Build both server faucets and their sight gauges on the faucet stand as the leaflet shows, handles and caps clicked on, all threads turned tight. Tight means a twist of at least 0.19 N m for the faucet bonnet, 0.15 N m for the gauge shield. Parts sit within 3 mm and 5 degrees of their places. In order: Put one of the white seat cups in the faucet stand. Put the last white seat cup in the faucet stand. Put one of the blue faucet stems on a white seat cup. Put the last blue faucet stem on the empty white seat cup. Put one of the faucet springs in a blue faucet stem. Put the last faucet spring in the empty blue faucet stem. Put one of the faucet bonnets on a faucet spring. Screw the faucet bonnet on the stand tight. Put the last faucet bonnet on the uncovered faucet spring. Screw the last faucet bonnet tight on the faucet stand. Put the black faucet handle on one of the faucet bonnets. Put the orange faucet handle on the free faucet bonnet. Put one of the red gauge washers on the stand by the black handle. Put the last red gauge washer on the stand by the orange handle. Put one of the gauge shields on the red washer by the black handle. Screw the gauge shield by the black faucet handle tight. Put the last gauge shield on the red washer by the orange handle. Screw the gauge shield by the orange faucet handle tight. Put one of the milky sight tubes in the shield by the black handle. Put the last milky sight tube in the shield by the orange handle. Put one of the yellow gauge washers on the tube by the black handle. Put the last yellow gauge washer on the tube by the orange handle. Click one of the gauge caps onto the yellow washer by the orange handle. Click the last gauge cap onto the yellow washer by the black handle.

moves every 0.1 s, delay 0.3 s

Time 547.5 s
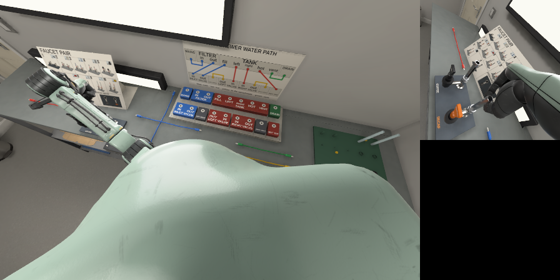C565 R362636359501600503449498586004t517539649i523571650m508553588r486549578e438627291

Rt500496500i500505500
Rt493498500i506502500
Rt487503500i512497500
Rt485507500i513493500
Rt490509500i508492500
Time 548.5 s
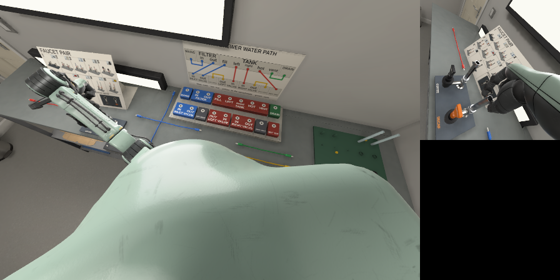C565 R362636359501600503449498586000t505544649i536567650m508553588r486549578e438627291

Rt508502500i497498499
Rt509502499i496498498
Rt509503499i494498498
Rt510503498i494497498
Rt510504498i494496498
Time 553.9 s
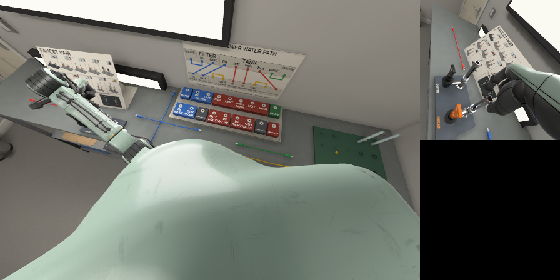C565 R362636359501600503449498586001t505541649i535570650m508553588r486549578e438627291

Rt500501500i498501500m500500501
Rt505499500i495502500m500500502r500499502
hold
Rt505506500i495500500
Rt501506500i498497500
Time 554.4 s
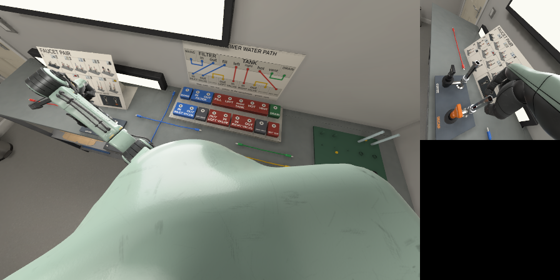C565 R362636359501600503449498586008t512537649i528575650m508553588r486549578e438627291

Rt500506500
Rt500499499i500496500
Ri500496500
Ri500496500
Rt500504500i500499500
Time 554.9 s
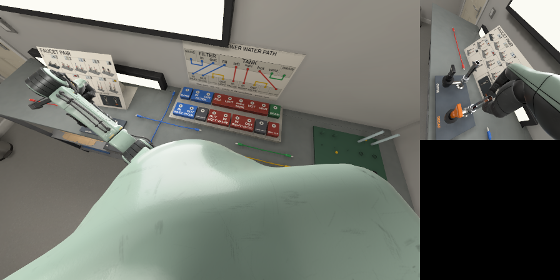C565 R362636359501600503449498586006t519538649i521574650m508553590r487548580e438627291

Rt501510498i501495498m500499498r500500498
Rt502516496i502489496m500499496r500500496
Rt502516495i502487495
Rt502516495i502486495m500500496r500500496
Rm500500496r500500497
Ri502487496m500500496r500500497
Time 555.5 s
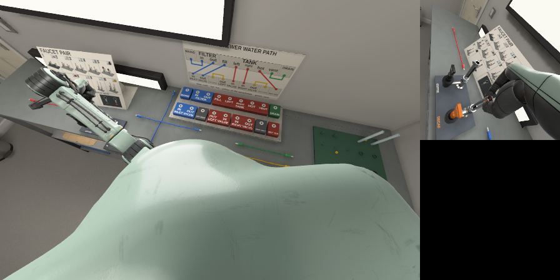C565 R362636359501600503449498586003t519539648i521571650m508552587r487549577e438627291

Rm500500496r500501497
hold
Rm500500496r500501497
hold
Rm500501497r500501497
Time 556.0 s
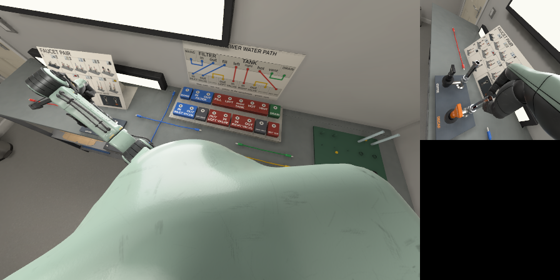C565 R362636359501600503449498586003t519540648i521571650m508552581r487549572e438627291

hold
hold
Rt502511497i502490497m500500502r500499502
Rt500498500i501503500m500499503r500499503
Rt499495500i501505500m500499504r500499504
Rt495497500i505503500m500500503
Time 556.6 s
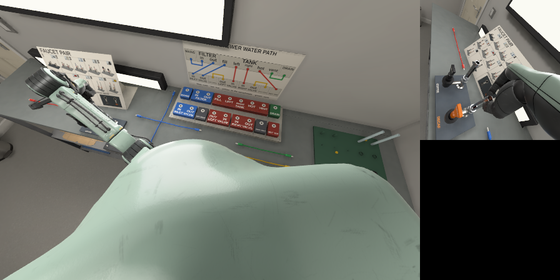C565 R362636359501600503449498586003t519540648i521571650m508553577r486551568e438627291

Rt489502500i509499500m500500503r500500503
Rt487506500i512494500
Rt490508500i508492500m500500502r500500502
Rt499509500i502492499
Rt508512499i496488497m500500502r500500501
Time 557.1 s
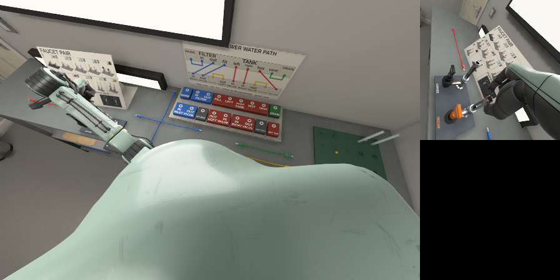C565 R362636359501600503449498586007t511537649i530573650m508553582r487549573e438627291

Rt512514497i493486495r500500501
Rt514509499i495490497
Rt514508499r500500501
Rt514509498i495490496
Rt514511497i495489495
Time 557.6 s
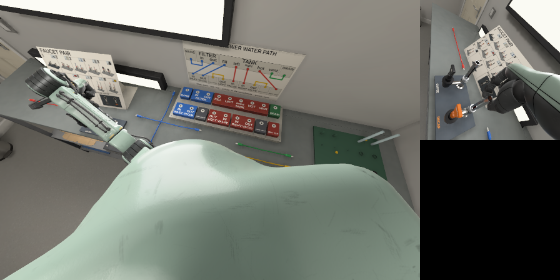C565 R362636359501600503449498586000t507546648i532565650m508552585r486549575e438627291

Rt513512496i495488494m500500501
Rt513514495i496487494
Rt513515494i496487494
Rt512517494i497486494
Rr500500501
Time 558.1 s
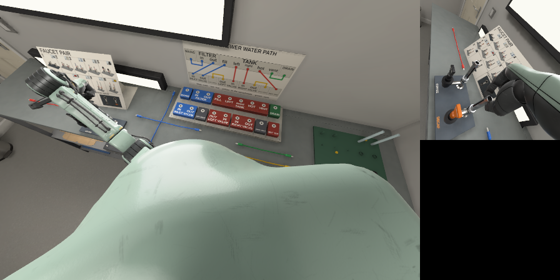C565 R362636359501600503449498586000t513541649i528568650m508552585r486549576e438627291

Rt503500500i498501500
Rt502497500i499504500
Rt502496500i500505500
Rt498498499i502503499
Rt491501500i508500500
